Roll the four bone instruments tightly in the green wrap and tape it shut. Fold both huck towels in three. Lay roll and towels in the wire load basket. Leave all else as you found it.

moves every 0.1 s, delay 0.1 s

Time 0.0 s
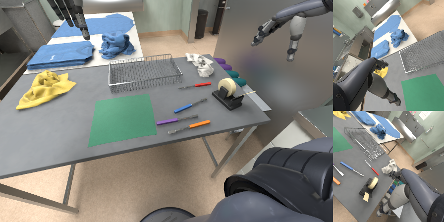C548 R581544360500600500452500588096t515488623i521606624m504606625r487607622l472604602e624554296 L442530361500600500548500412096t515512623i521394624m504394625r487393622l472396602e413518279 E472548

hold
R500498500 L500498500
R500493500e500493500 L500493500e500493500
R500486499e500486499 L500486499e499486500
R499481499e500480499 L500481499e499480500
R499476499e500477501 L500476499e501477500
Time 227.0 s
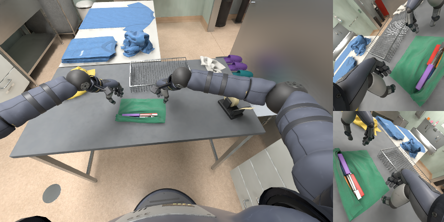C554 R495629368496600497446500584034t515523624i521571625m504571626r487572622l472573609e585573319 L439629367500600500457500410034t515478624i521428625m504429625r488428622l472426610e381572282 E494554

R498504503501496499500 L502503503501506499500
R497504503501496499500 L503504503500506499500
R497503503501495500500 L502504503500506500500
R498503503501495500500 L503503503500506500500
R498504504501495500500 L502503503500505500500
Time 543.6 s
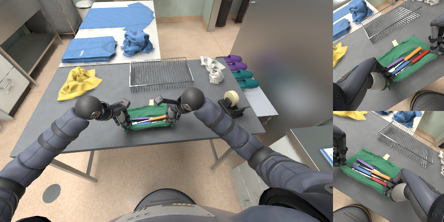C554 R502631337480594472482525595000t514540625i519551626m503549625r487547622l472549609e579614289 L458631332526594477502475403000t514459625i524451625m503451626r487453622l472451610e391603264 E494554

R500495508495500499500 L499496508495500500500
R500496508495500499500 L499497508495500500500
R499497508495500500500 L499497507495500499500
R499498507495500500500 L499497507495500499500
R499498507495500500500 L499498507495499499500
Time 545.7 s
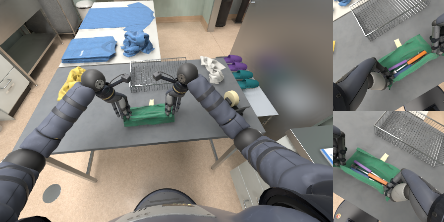C554 R501630348482582446483551584000t514540625i519551626m503549625r487547622l472549609e568607302 L457630343528582451502449414000t514459624i524451625m503451626r487453622l472451610e401600281 E494554

R499504507494500498500 L499504507494500500500
R499505507495499498500 L500505507494501501500
R499505507495499498500 L500505507495501501500
R499506506494499498500e495490510 L500505506494501501500
R499505506494499498500e497488511 L500505506494501501500
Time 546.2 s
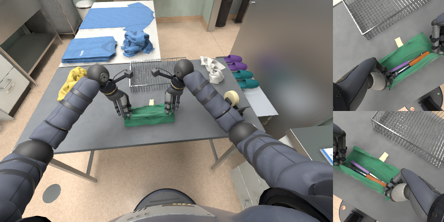C554 R501632351486577437484561578000t514540625i519551626m503549625r487547622l472549609e564603306 L456633346527577442501439421000t514459624i524451625m503451626r487453622l472451610e405598287 E494554

R500506506495500498500e496489510 L500506506494501501500
R499506506495500498500e494490509 L500506506494501501500
R499507506495499497500e493489510 L499507506494501502500
R499508506495498497500e493489510 L499507506495501502500
R499507506495499498500e493489509 L500507506495501501500
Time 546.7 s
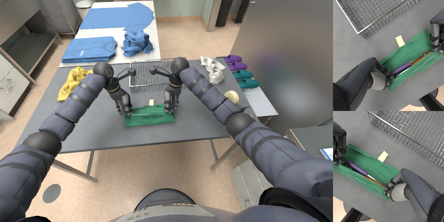C554 R500636354490570429486569571000t514540625i519551626m503549625r487547622l472549609e561597312 L456636350524570433501430428000t514458624i524451625m503451626r487453622l472451610e410595293 E494554

R499506505496499498500e493490508 L500507505496501501500
R500505503497499498500e495491506 L500505503497501501500
R500503502498500499500e497493505 L500503502498501501500
R500501501499500500500 L500501501
L500501500499500500500
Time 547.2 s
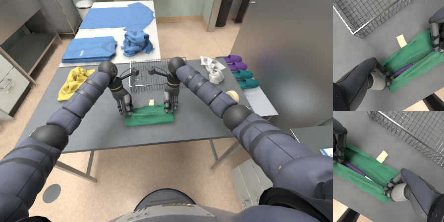C554 R500638356493566425487574566000t514540625i519551626m503549625r487547622l472549609e559593315 L456638351522566428501426433000t514458624i524450625m503451626r487453622l472451610e414594296 E494554

L500500500
hold
hold
L500500500
R500500501500499499500 L500500501
R500501503e499494504 L500500503501501501500
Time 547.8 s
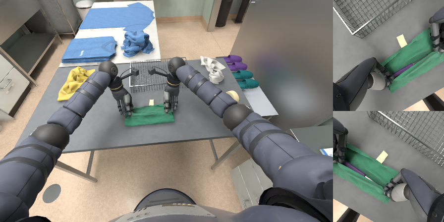C554 R500639356493565425487574566000t514540625i519551626m503549625r487547622l472549609e558593315 L456639352522565427501425433000t514458624i524450625m503451626r487453622l472451610e414593296 E494554

R499502504500499499500e498491506 L500501504
R500502505500498498500e497491506 L500502504500501502500
R499502504 L500503504500502502500
R499502504500498499500 L500503504500502502500
R499502503501498499500 L500502504500502502500
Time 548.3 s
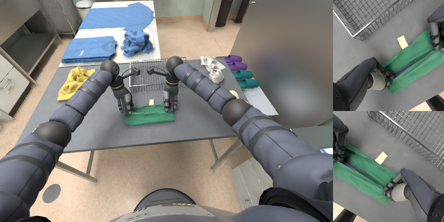C554 R500639358497565424487575565000t514540625i519551626m503549625r487547622l472549609e556589317 L455639354518566427501426433000t514458624i524451625m503451626r487453622l472451610e417592298 E494554

R499503503501499498500 L500503503
R500503502 L500503502500501501500
R500501502500499499500 L500502501
hold
R500500500
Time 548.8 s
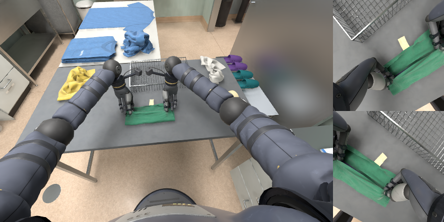C554 R500640360501566425487575565000t514540625i519551626m503550625r487547622l472549609e554588318 L455640355516566427501426433000t514458624i524451625m503451626r487453622l472451610e418591299 E494554

hold
hold
R499500500 Li496514494
Rt502516493i501490496m501499498r500504500l500503500 L501501500500501500500t503485494i496508496m501502498r500496500l500496500
Rt501503498i501501499m501506500r500511501l499507500 Lt502499498i497497499m501494499r500489501l499492500
Rt501493499i501509500m501511500r499516502l500513500 Lt501508500i498489501m501488500r499484502l500488500
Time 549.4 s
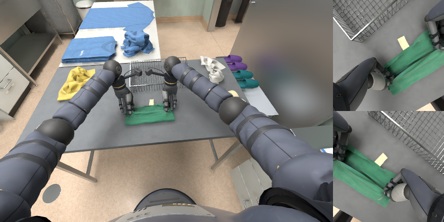C554 R500641360501566425487575565000t515539624i521551626m504551624r487551622l472552609e554588318 L456641355515566427501426433000t513459624i522450626m504449625r487449622l472448610e418591300 E494554

Rt500493500i500513501m500511501r500511500l500509500 Lt503510500i499488501m501489500r500489500
Rt501492500i500514500m500509501l500506500 Lt502511501i499489499m500490501l500494500
Rt500496501i500505499m500508502r501503499l501504500 Lt500504500i499496499m500490501l501496500
Rt500499500m500508502 L500502501499500500500m500491502r501499499
Ri500497499 Li500501500m500490503
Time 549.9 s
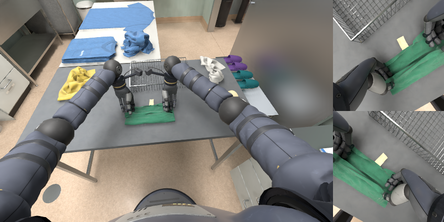C554 R500640360501566425488574566014t515531624i521563625m504558624r488561621l472564609e554588319 L456640355515567427501426433013t515468624i521438625m504442623r487438622l472437610e418591300 E494554

Rm499509503r500502500
R500503500501500501500i500499500 L499502500500500500500m499489504r500500501
R500503500502500501500m499509503 L499503500501499500500m499489504
R501503500502500501500m499510503 L499503500502499500500m499489504
R501503500502500501500 L499503500502500500500
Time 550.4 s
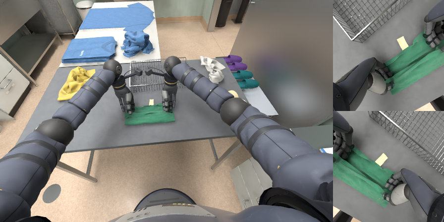C554 R499640360500569427487572568013t515532624i521561625m504559624r488563621l473564609e556589318 L455640355515568428502427431014t515468624i521439625m504440624r488438622l473436610e417592299 E494554

R501503501502500501500m500510503 L499503500502500500500
R501503501502500501500r500499500 L499503500503500500500m499489503
R500503500503500501500m500510503 L499503501503500500500
R500502500503500500500 L499502501503500499500
R500502500503500500500m500510503 L499503500502500499500m499490503
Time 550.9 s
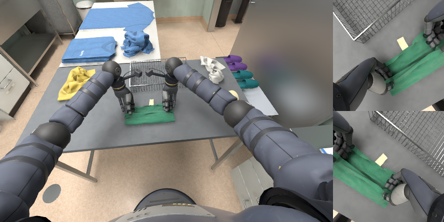C554 R499640360499573431486568572014t515532624i521561625m504562625r488562621l473564609e559590317 L455640355515572433501432427015t515468624i521439625m504438625r488438622l473436610e414593297 E494554

R500503501502501501500 L499503500502500500500
R500503500502500501500m500507502 L499503500503499500500m500492503
R501503500503500501500 L499503500503499500500
R501502500503500501500m499506502 L499502500503500500500m500493502
R500502500502500501500 L499502500502500500500
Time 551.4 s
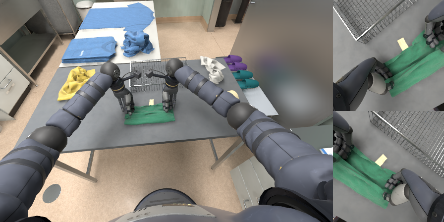C554 R500640359498577436485563576015t515532624i521561625m504564626r488562621l473564609e562592316 L456640355515577437502437423016t515468624i521439625m504436627r488438622l473436610e412595295 E494554

R500502500502500501500 L499502500502500499500m500495501
R501502500503500501500m500504501 L499502500503500499500
R501502500503500501500 L500502500503500500500m500496501
R500502500503500501500m500503501 L500501500503500500500
R500501500503501501500m500502500 L500501500503500500500m499497500
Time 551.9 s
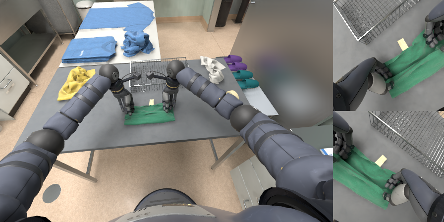C554 R500640359497580440484559579015t515532624i521561625m504564626r488562621l473564609e564593314 L456640355516579441501440420016t515468624i521439625m504436626r488438622l473436610e411596293 E494554

R500501499503501500500 L499501500503500500500
R500501499503500500500m500501500 L499501499503500500500m500498500
R500500499503500501500 L499500499503499500500m500499500
R501500499503500501500t500502500m500499500r500495500l500495500 L500500500503499500500
R501500500503500501500t501506499i500497500m500497499 L501500500503500500500m500500501
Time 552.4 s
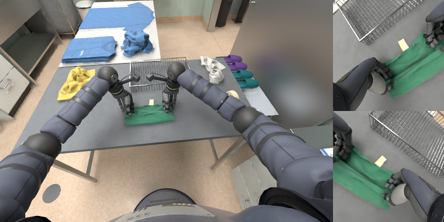C554 R500640359495584446484553583015t515532624i521561625m504564626r488561621l473563610e568595313 L455640354516583447502446416016t515468624i521439625m504436626r488438622l473436610e408597290 E494554

R500500500503500501500t501508498i500496499m500496498 L501500499503500500500m500501500
R500500499503500501500r500498500l500498500 L500500499504500499500m500502500
R500500499503500501500t500501500m500498500r500498500l500498500 L499499499504500499500m500502499
R500499499503500501500t499498501i500501501 L499499499503500500500m500502499
R500499499503500500500t499497501m500500501 L500500499503500500500e495498497
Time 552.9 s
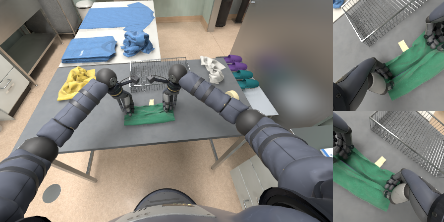C554 R500640359494586450483548586005t516539623i521557624m504560625r488556621l472558610e570596312 L455640354517586452502451413015t515468624i521439625m504437626r488438622l473436610e407598288 E494554

R500500499503500500500t499494501i500504501m500501500r500506500l500506500 L501500499503500500500
R500500499503500501500 L500499499503500500500
R500500499503500501500t500496501i500502500m500501500 L500500499503500500500
R500499500504500501500 L500500500504500500500
R501500500504500501500 L500500500504500500500
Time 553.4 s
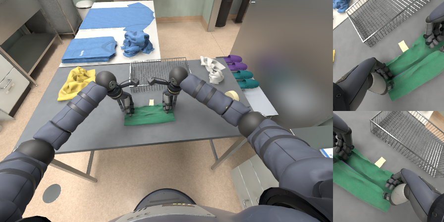C554 R500640359493589456482542589014t515533624i521561625m504561625r488562621l472564610e572597310 L455641354516589458502457410015t515468624i521439625m504438625r488438622l473436610e404599285 E494554

R501500500503500501500 L500499501503500500500
R500500500503500500500 L500500501503500500500
R499500501503500500500 L500500501503500500500
R500500501503500501500 L500500500503500500500
R500500501503500501500 L499500500504500500500
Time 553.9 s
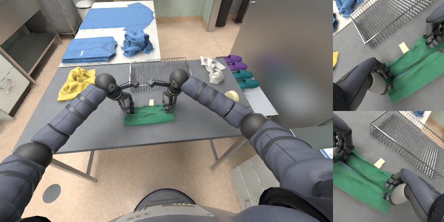C554 R500640359492592461482537591014t515532625i521561625m504561625r488562621l472564610e574598309 L456640355516592463502462407015t515468624i521439625m504438625r488438622l473436610e403599284 E494554

R500500500503500501500 L500500500504500500500
R500500500
R500500500501500500500 L500500501
hold
L500500500
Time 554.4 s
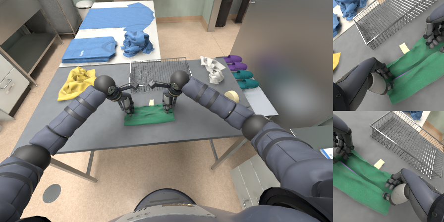C554 R500640360491593464482534592014t515532625i521561625m504561625r488562621l472564610e575598308 L455641355516593466502466406015t515468624i521439625m504438625r488438622l473436610e402600283 E494554

hold
R501500501501500500500 L500500500501500500500
R501500501502501500500 L500500500503500500500
R501500501503501501500 L500499500504500500500
R500500501504500501500 L500499500504500500500
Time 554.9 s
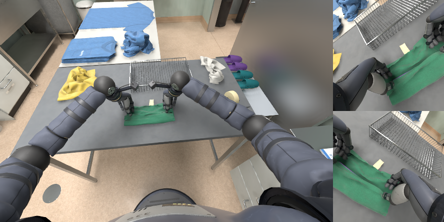C554 R500641360490594467482531593014t515532625i521561625m504561625r488562621l472564610e575599307 L455640355516594470502469405015t515468624i521439625m504438625r488438622l473436610e401600281 E494554

L500500500503500500500
R500500500503500500500 L500501501503500500500
R500500501504500501500 L500500501503500500500
R500500501504500501500 L500500501503500500500
R500500500503500501500 L500500501503500500500
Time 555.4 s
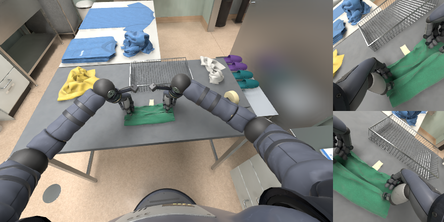C554 R500641361489596473482525595014t515532625i521561625m504561625r488562621l472564610e577600306 L455640356516596475502475403015t515468624i521439625m504438625r488438622l473436610e400601280 E494554

R500501500503500500500 L500500500504500500500
R500500501503500500500 L500500500504500500500
R500500501503500501500 L500501501503500500500
R500500501503500501500 L500501501503500500500
R500500501504500501500 L500501501504500500500
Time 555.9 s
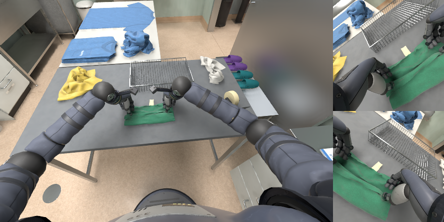C554 R500641361488597478482520596014t515532625i521561625m504561625r488562621l472564610e578600305 L455641357516597481502480402015t515469624i521439625m504438625r488438622l473436610e400602278 E494554

R499500502504500501500 L500501502504500500500
R500501502503500500500 L499502502503500501500t500498500
R500501503503500500500 L499502502503500501500
R499501503503500501500 L499502502503500500500t500497500
R499500503503500501500 L499503503503500500500
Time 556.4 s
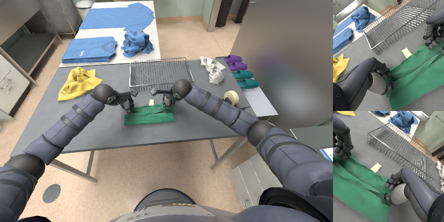C554 R500641363487598485481513597014t515532625i521561625m504561625r488562621l472564610e579601304 L455640358516598487502487401016t515469625i521439625m504438625r488438622l473436610e399602277 E494554

R500500503503500501500 L499504503503500500500
R500501503503500501500 L499504503504500500500t499496499
R500502503504500500500 L499504503504500500500
R500501503504500500500 L499505503503500501500
R500501504503500501500 L500505502503499501500
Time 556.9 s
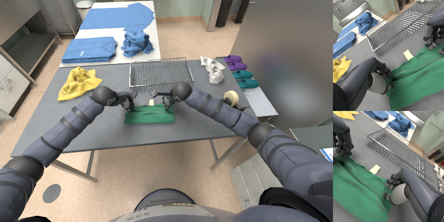C554 R499641365486599492481506598014t515532625i521561625m504561625r488562621l472564610e580602303 L455640360516599494501494400014t516468624i521439625m504438625r488438622l473436610e398603275 E494554

R500501504503500501500 L500506502503500500500t498497500
R500501503503500500500e503499501 L500506502503500500500
R499500503503500501500 L499505502503500500500t498498500
R500498504 L498505503503500500500
R501496505501500502500 L497502504502500499500
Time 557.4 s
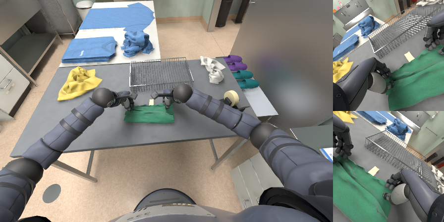C554 R499641366484599496481501598014t515532625i521561625m504561625r488562621l472564610e581602303 L455639362516599500502500400013t516467625i521439625m504438625r488438622l473436610e398604274 E494554

R501494505500500503500 L496499504500500498500
R501493504500500503500 L496496504500500498500t498500500
R502491504500500503500 L497492504501500497500t500501500
R504491502499500503500 L497490502501500497500t501502500
R505491501499500503500 L496491499500500497500
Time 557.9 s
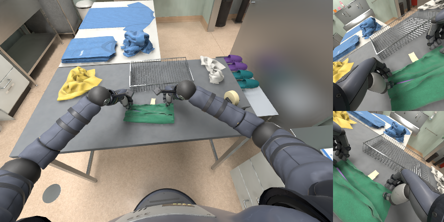C554 R500637368479598496481500598014t515532625i521561625m504561625r488562621l472564610e583601303 L453637363521598501502500400013t514466624i521439625m504438625r488438622l473436610e396603273 E494554

R505492500499500503500 L496492498500500497500
R504492499499500503500 L495492498500500496500
R505492499500500503500 L495492498500500496500
R505492499500500503500 L495492498500500497500
R505493499499500503500 L496492498500500497500
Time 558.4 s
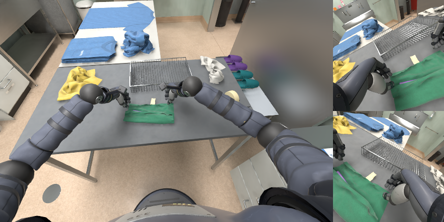C554 R503632368473596495481500598014t515532625i521561625m504561625r488562621l472564610e587600302 L451632362527596501502500400014t515467624i521439625m504438625r488438622l473436610e393601271 E494554

R504493499499500503500 L497493499500500497500
R504495499 L497495499500500498500
R503496499500500502500 L497496499500500498500
hold
R500499500
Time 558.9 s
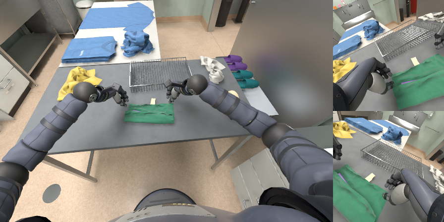C554 R504630367469595495481500598014t515532625i521561625m504561625r488562621l472564610e590599301 L449629362531595501502500400014t515467624i521439625m504438625r488438622l473436610e392600270 E494554

hold
hold
R500500500499500500500t500498500i500502500m500502500r500502500l500502500 L503500498498500501500t500503500i500497500m500497500r500497500l500497500
R501499500t500497500i500503500m500503500r500503500l500503500 L506501497497501502500t500512500i500489500m500489500r500491499l500488500
R502499501498500500500 L509501496496502503500t500520500i500481500m500482500r500485500l500484500
R503499502498501500500 L510501495496502504500t500525500i500476500m500477500r500479500l499479500
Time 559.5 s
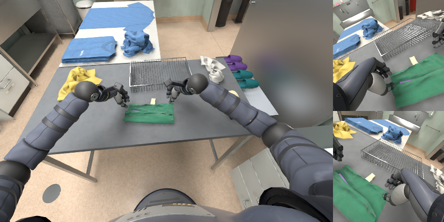C554 R504629368470595493481501598018t515530625i521563625m504563625r488564621l472566610e589599301 L451630361529596498501497400027t515474624i521432625m504432625r488433622l473429610e392600271 E494554

R503499502498501500500 L511501494495502504500m500482500l500485499
R503499502498501500500 L511501494495502504500r500487500l501492499
R504499502498501500500 L511501494495503504500i500497500l501496499
R504499501497501500500 L511502494495503504500
R503499501497502500500 L512501494496502504500
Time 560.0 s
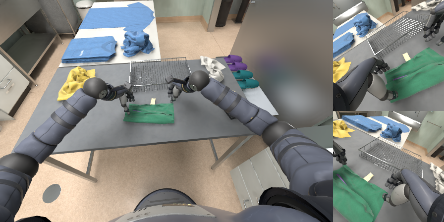C554 R506629368469595490483505598020t515529625i521564625m504564625r488565621l472567610e590598302 L457631357522597488497488401070t515496624i521411625m504411625r488411622l473410609e396600276 E494554

R503499502 L511501494496502505500
R503499502498501500500 L511501494495503505500
R503499502498501500500 L510502495495503504500
R503499501498501500500 L509502496496503504500
R503498501498501500500 L509502496496503504500
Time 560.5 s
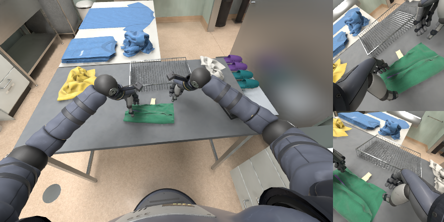C554 R508628369469594486485509598020t515529625i521564625m504564625r488565621l472567610e589597303 L463632353512597478493479403070t515496624i521411625m504410625r488410622l473408608e401599283 E494554

R503498502498501500500 L509502497495503504500
R503499502498501500500 L508502497495503504500
R503499502497501500500 L507502498496503504500
R503499501497501500500 L508503498496503503500
R503499501498501500500 L507503498496504503500
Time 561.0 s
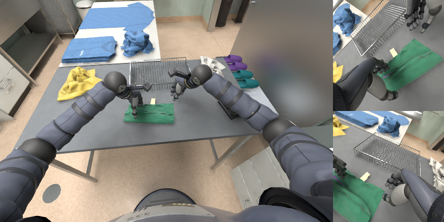C554 R510628370469593483487514598020t515529625i521564625m504564625r488565621l472567610e589596304 L467633352504595469490470405070t515496624i521411625m504410625r488410622l473408608e406598288 E494554

R503499501498501500500 L507504498496504504500e507495509
R503498502498501500500 L505507498497502503500
R503499502499501500500 L504510498
R502499501499501500500 L502510499
L501508499
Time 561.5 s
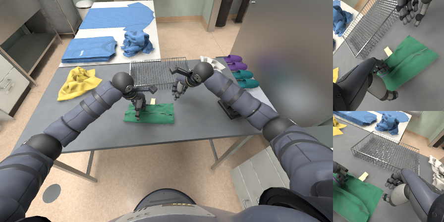C554 R511627371468593480489517598020t515529625i521564625m504564625r488565621l472567610e589595304 L469637351499594465488465407070t515496624i521411625m504410625r488410622l473408608e409598290 E494554

L501505499
hold
L500500500
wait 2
L499500500
L499501500500501500500
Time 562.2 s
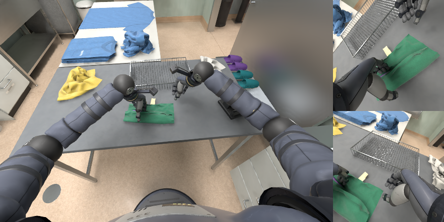C554 R511627371468593480489517598020t515529625i521564625m504564625r488565621l472567610e589595304 L469638351499594465487465407070t515496624i521411625m504410625r488410622l473408608e409598289 E494554

hold
hold
L500501500
hold
hold
hold
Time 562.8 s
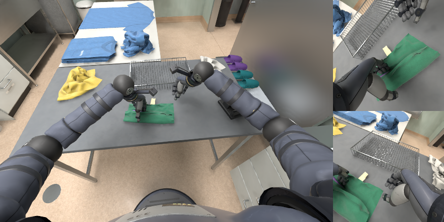C554 R511627371468593480489517598020t515529625i521564625m504564625r488565621l472567610e589595304 L469639351499594465487465407070t515496624i521411625m504410625r488410622l473408608e409598289 E494554

L500500499
L500501497500499500500
L500501495500498500500
L500500494500497500500
L500501493500497500500
L500501492500497500500
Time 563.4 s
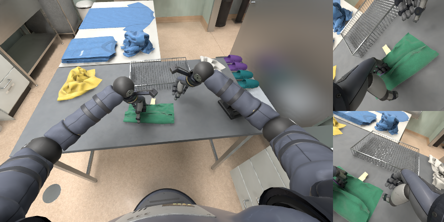C554 R511627371468593480489517598020t515529625i521564625m504564625r488565621l472567610e589595304 L469639348500594466490466407071t515496624i521411625m504410625r488410622l473408608e408599288 E494554

L500501492500497500500
L500501492500496500500
L500502492500496500500
L500502493499497500500
L500502493499497500500m501500501
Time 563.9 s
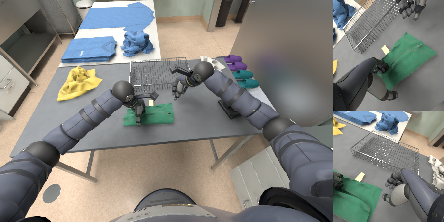C554 R511627371468593480489517598020t515529625i521564625m504564625r488565621l472567610e589595304 L469639345502594466496467406071t515496624i521410625m504411625r488410622l473408608e407601286 E494554

L500502493
L500502493499498500500
L500502495499498500500
L500502497
hold
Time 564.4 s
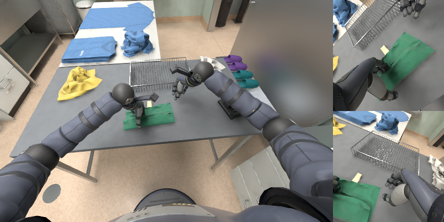C554 R511627371468593480489517598020t515529625i521564625m504564625r488565621l472567610e589595304 L469639342504594467500467406070t515496624i521410625m505411625r488410622l473408608e407602284 E494554

Li500501500
L500502499i500501501m499499500
hold
L500496500
L499487501m500499500
L494480502502499498500
L486480500506496494500i500500499
